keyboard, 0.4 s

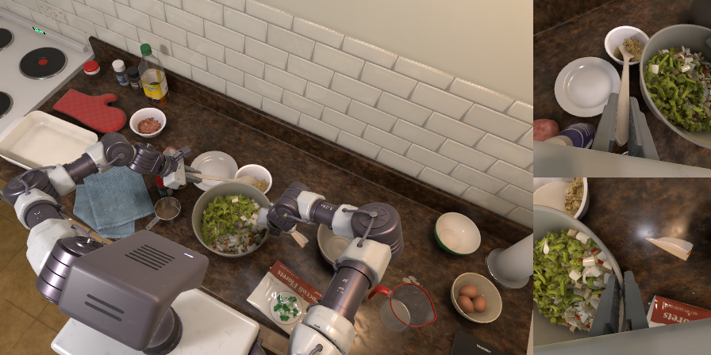R 83 1133 498, -9 96 27, 97 14 -18, 10. L -148 1093 645, 64 74 19, 19 8 -98, 15. Camera 1223, 5 86 51, 100 -6 0

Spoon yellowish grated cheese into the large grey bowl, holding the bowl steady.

R> x10 L> d4 f3 s14 k28 q19 l10 x14
